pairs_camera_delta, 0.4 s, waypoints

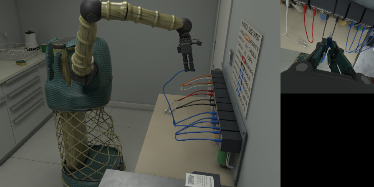R 275 -146 1418, 19 91 36, -21 39 -89, 13. Base. Camera 1688, 0 -91 -41

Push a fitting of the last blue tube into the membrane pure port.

position x=+0 y=+1 z=+0 grip=-13 | base forward=+0 left=+0 turn_left=+0.0
